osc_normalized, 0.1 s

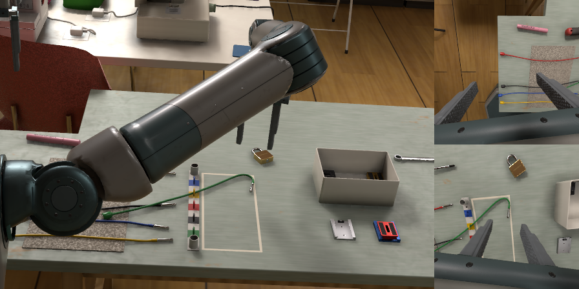R 549 -660 859, 0 1 -100, -38 -92 0, 60. L 653 -65 1007, 0 0 -100, 0 -100 0, 128. Camera -817 -268 1725, 83 -18 -53, -17 -98 7

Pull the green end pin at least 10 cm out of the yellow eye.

done
